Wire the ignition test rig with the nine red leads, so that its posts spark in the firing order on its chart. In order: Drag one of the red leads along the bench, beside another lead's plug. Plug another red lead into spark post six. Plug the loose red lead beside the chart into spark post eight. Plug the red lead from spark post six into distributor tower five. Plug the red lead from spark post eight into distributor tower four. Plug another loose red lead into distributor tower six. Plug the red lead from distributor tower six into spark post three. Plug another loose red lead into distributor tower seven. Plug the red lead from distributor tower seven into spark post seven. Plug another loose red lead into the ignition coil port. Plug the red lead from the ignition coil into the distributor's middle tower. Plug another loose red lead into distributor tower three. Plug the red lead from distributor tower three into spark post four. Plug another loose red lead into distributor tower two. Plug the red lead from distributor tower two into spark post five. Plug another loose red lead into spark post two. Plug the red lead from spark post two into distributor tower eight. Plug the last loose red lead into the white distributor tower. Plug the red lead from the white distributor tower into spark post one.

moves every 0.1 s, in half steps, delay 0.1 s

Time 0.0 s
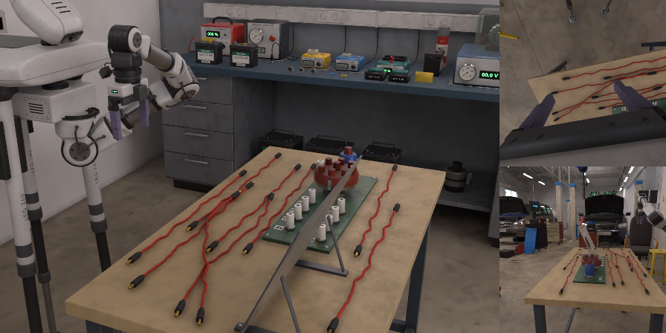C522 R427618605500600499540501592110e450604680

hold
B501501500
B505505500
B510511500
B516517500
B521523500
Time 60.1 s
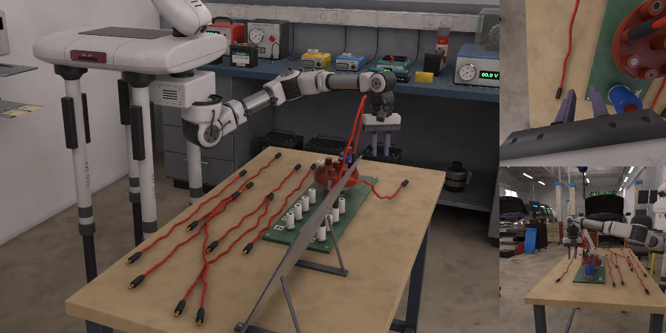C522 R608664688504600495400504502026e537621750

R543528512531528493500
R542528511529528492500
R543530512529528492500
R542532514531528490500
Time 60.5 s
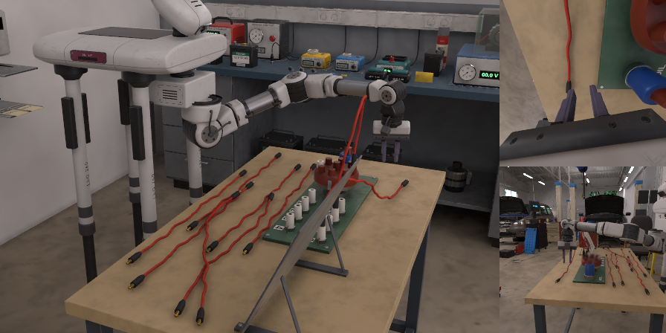C522 R616670690509599515403506522026e542621741

R542534514531528490500
R540534515529528492500
R539534517528526493500
R533532514525524493500
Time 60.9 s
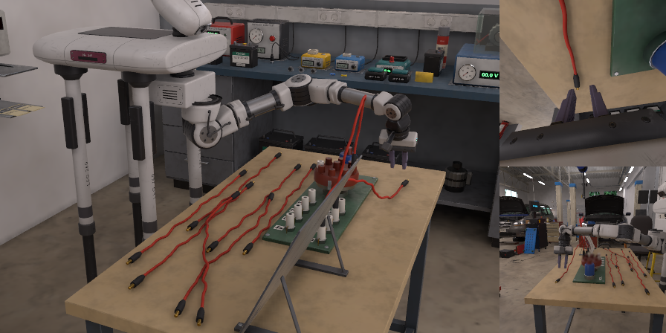C522 R625677694519593532409504542026e545622734

R527528512520520494500
R519518509515514495500
R513512507508508497500
R506504503504504498500
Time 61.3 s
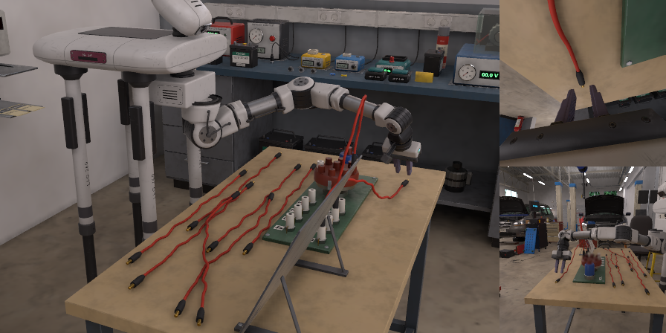C522 R630682696526587542415501553026e546623731

R501502501
hold
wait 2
R501518501500502500500
R503536506
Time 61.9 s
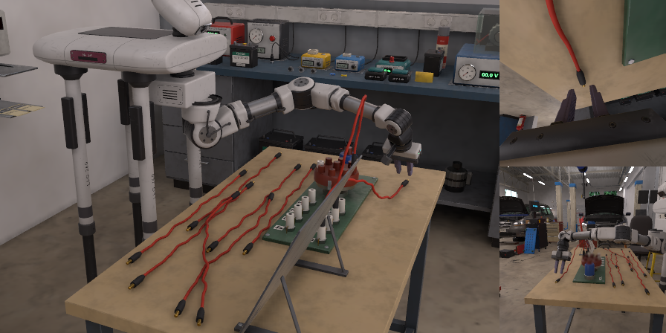C522 R630682696527587542416500554026e547624731

R507548510
R509542511
R506534511
R505524510500502500500
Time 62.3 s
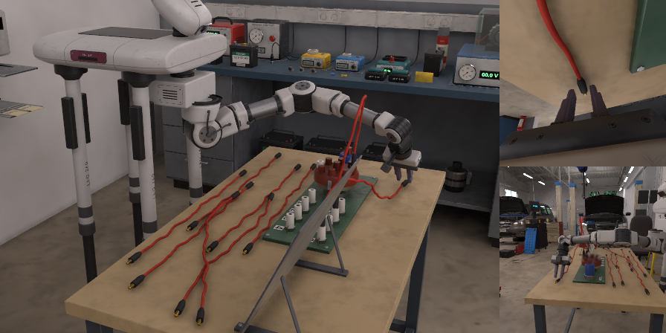C522 R631690698527587542416500554026e547627732

R503512506
hold
hold
R500500500500500500474
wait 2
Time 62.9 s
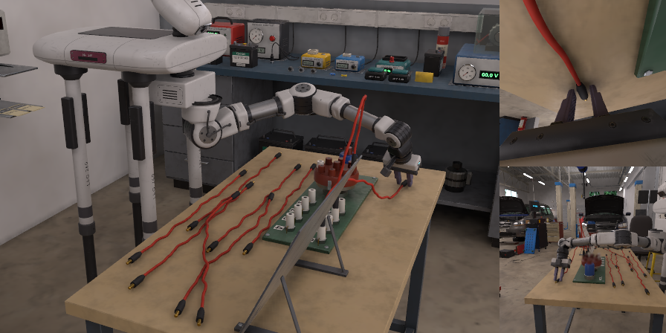C522 R632693699528587542417500555026e547629733

hold
hold
hold
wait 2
R500484500496494502500
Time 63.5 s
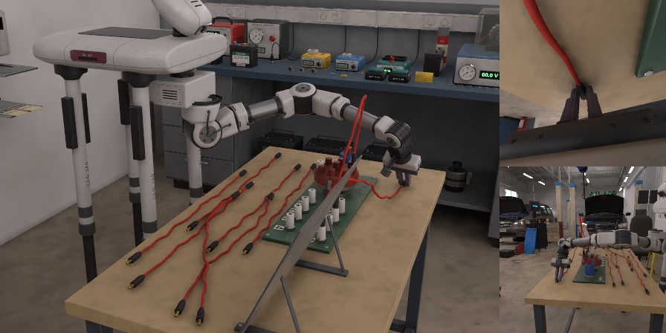C522 R632693699528587542417500555014e547629732

R497468497492488503500
R490456496486482503500
R483458495483476504500
R474462495479472505500
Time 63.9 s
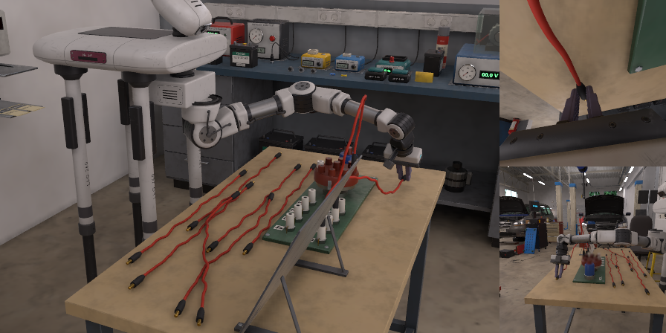C522 R630687698523590538412502547014e547627732

R469466493476470505500
R466470493475468507500
R466470490475468507500
R466472490475468507500
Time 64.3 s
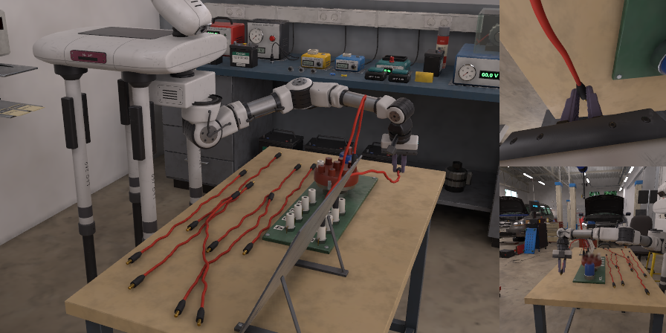C522 R624680697512596526404505527014e545625736

R466472490475468507500
R464472492475468507500
R463472487473470505500
R461472486473470503500
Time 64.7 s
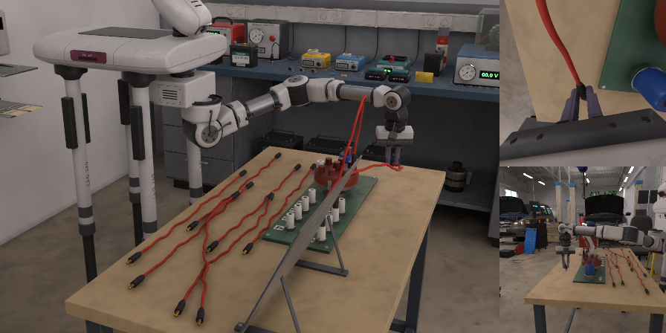C522 R618674695504599511400504504014e543624741

R460472488470472500500
R458474486469474498500
R457476485467474497500
R457476482466476496500
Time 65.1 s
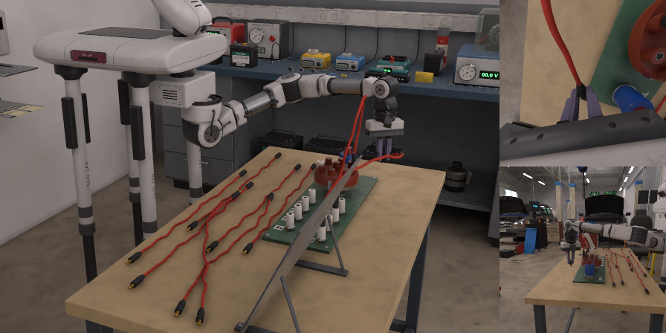C522 R610669692505600491401503484014e538624751

R455476483467478494500
R457478485466478493500e457530564
R458478483467478491500
R462478482467478489500
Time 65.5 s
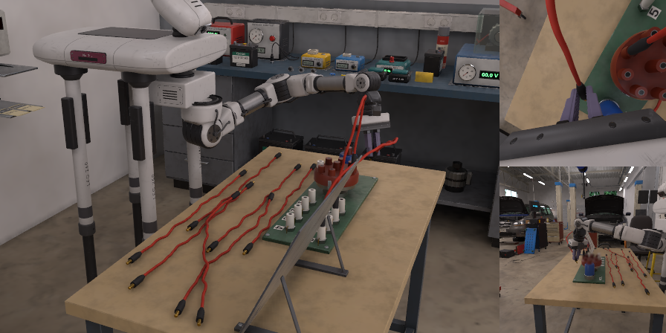C522 R601664689513595470405503468014e530627764

R464478480468478487500
R467480480470478486500
R469480480470476486500
R475480480472476483500
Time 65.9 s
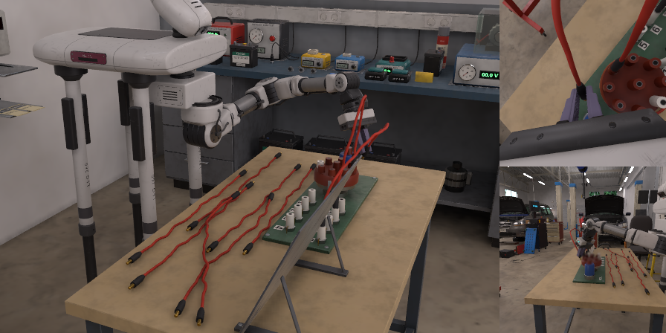C522 R594659685527585454412503453014e520632775

R478482480472476483500
R478482480474476481500
R479482481474474481500
R478486485475474480500
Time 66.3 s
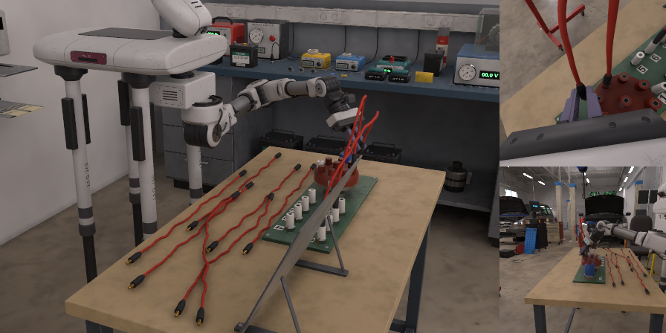C522 R589655681546571446422503438014e511636782

R475490488477476481500
R474494493478478483500
R477496495482482487500
R483498498487488491500
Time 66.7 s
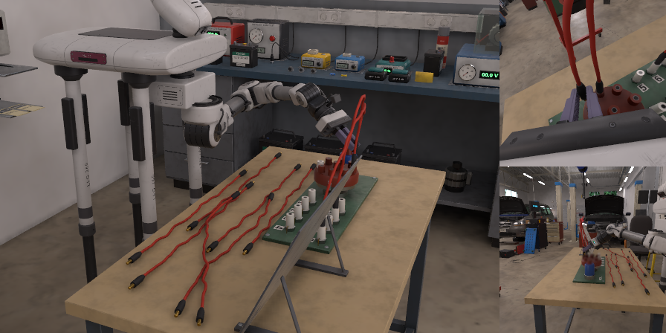C522 R585653679563555445434502425014e504638787

R490500499491492495500
R496500499
hold
hold
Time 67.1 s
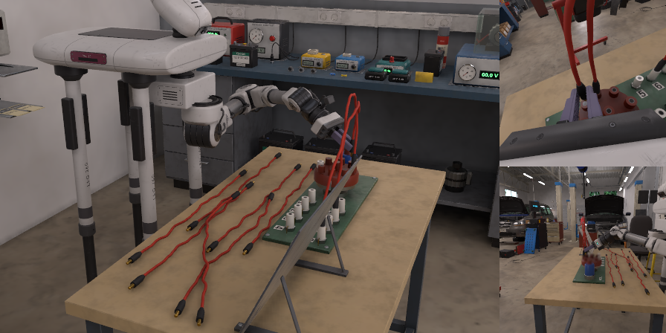C522 R583653679567550446437500422014e501642788

hold
hold
hold
hold
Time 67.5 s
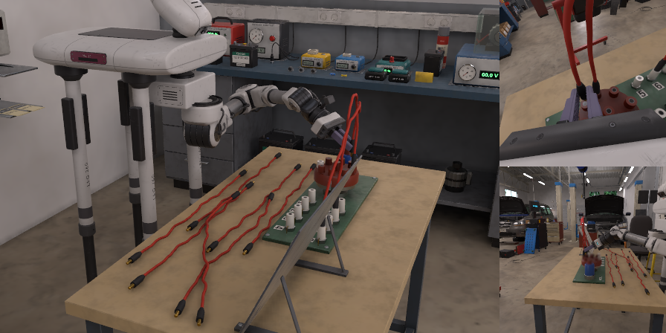C522 R583653679567550446437500422014e501642788

hold
R502508504
R503518506
R505524507
R504520504
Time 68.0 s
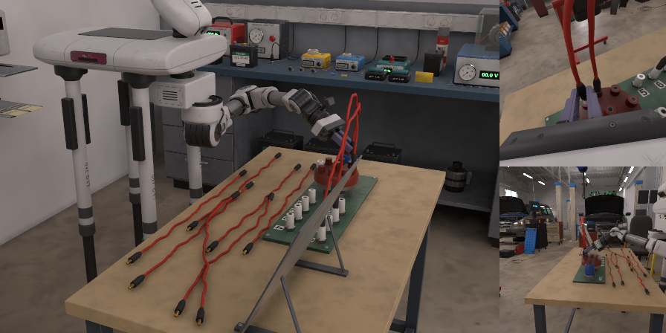C522 R583655679567550446437500422014e501643788

R501516501
R500514500
R500516500
R499520501
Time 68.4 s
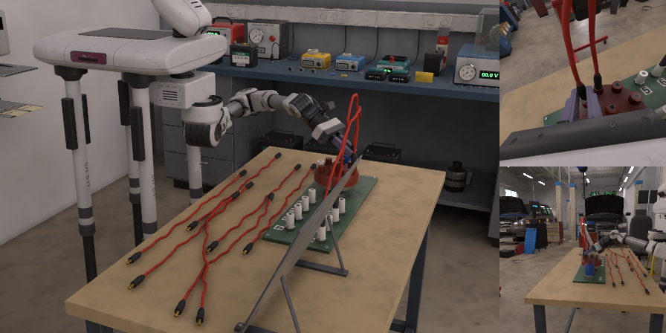C522 R583658680567550446437500422014e501645789

R500524500500500500500
R500524500
R500526500
R501528499
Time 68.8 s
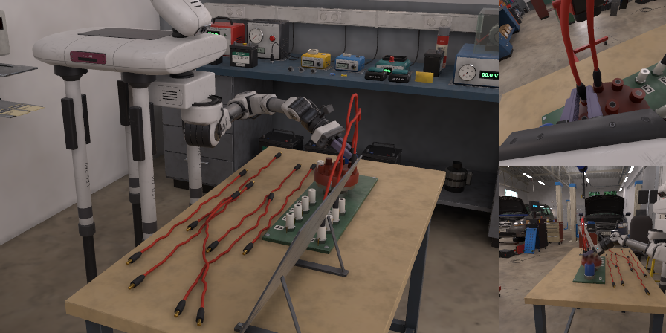C522 R583660680568548445437500422014e500648789

R501526499
R503522500
R503512500
R501500499
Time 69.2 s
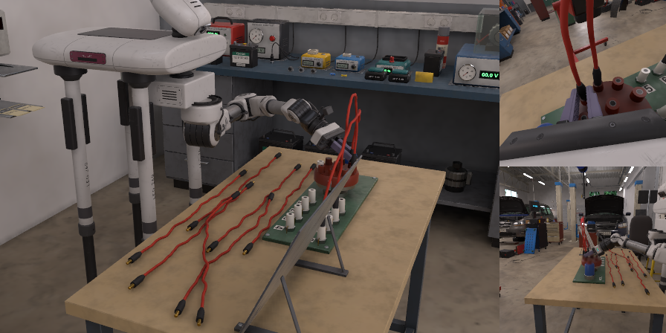C522 R583661680568548445437500422014e500650789

R501498499e504478498
Re503480497
hold
hold
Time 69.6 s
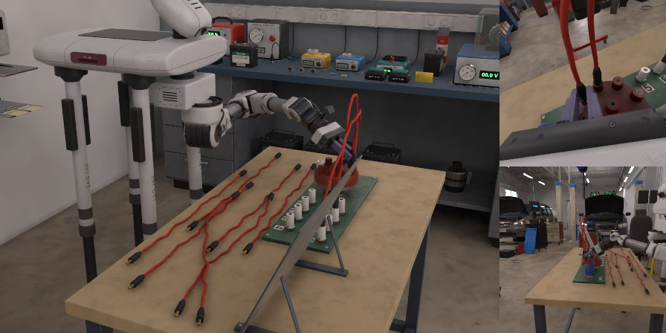C522 R583661680567550445437500422014e500647789

hold
R500498500500500500512
hold
hold
hold
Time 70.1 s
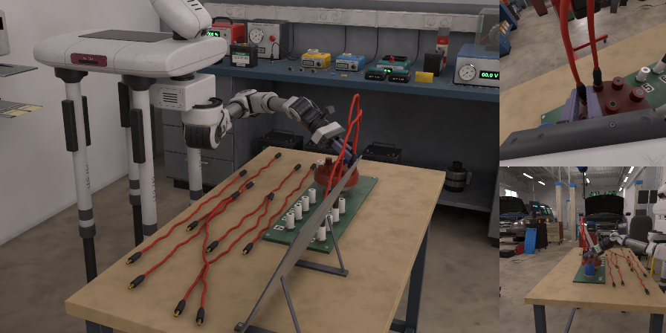C522 R583661680567551446437500422014e500646789

R500498500
hold
R496496504
R486490512
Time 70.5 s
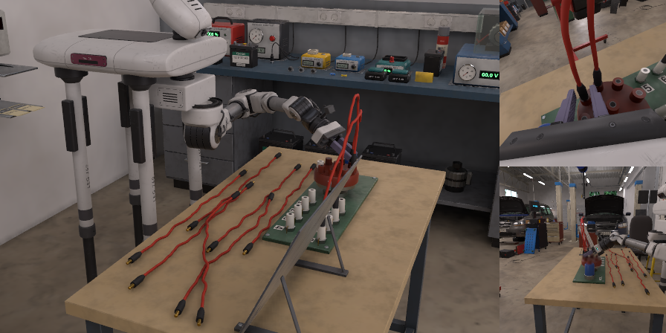C522 R583661680567550446437500422026e500646789

R474482522
R462474530
R460470534
R460470531
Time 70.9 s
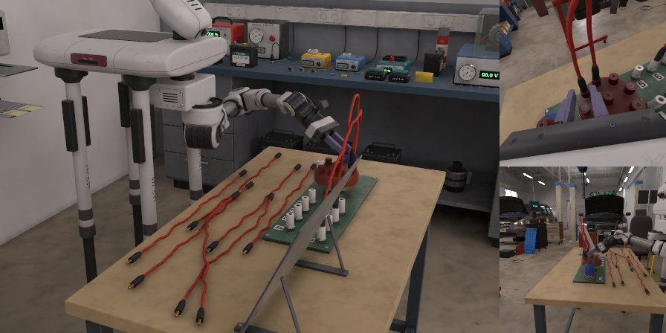C522 R578657684567550446437500422026e494645791

R471478525
R479486516
R489492509
R494496503
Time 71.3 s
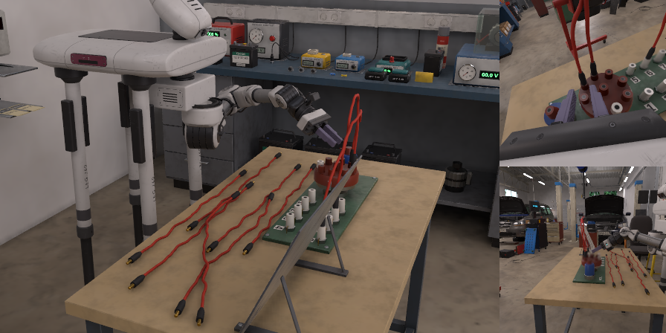C522 R572653689567550446437500422026e485644794

hold
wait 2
B497497500
B492491500
B486484500
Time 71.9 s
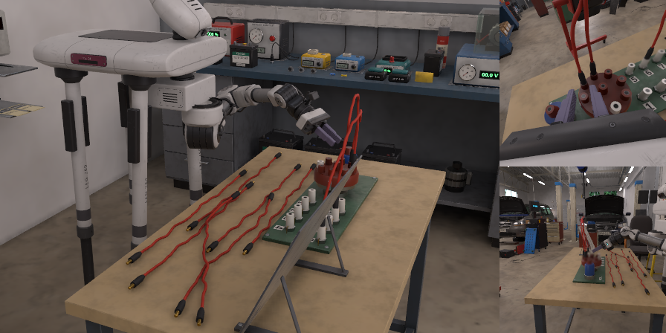C522 R571652689567550446437500422026e484644794

R497498500 B481478500
B476472500
B471467500
B467462500
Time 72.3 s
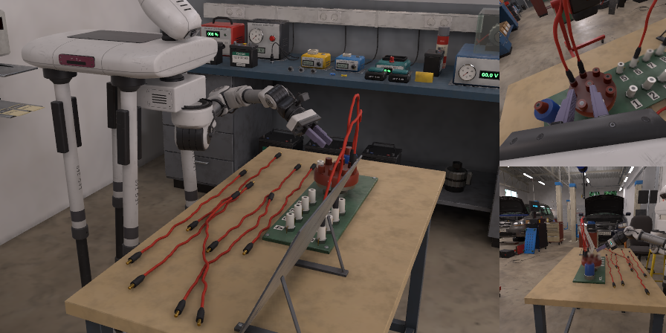C522 R562652685567550446437500422026e474644790

B464459500
B462457500
B461456499
B461455499
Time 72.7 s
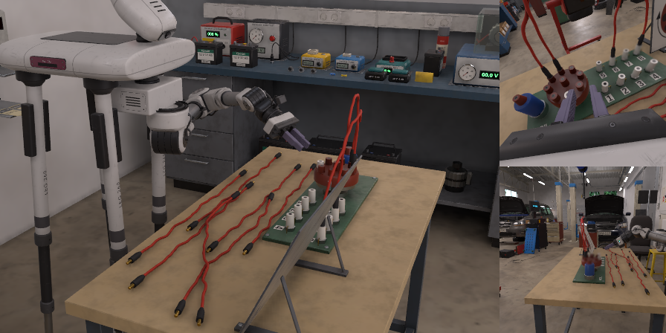C522 R543652676567550446437500422026e455644781

B461455500
B463457500
B465460500
B468464500
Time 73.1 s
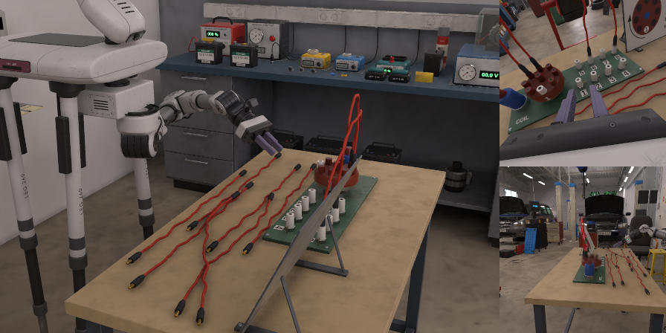C522 R521652666567550446437500422026e433644771

B472468500
B477473500
B482479500
B488486500
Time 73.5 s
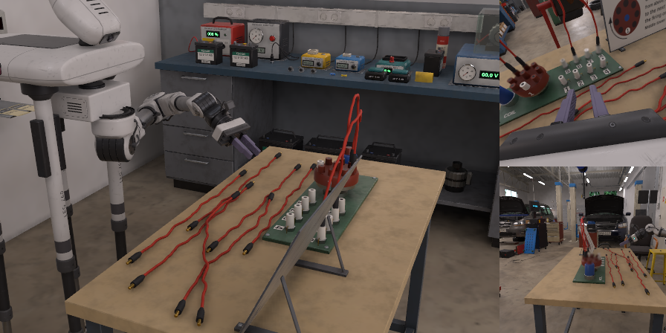C522 R505652658567550446437500422026e418644763

B493493500
hold
hold
hold
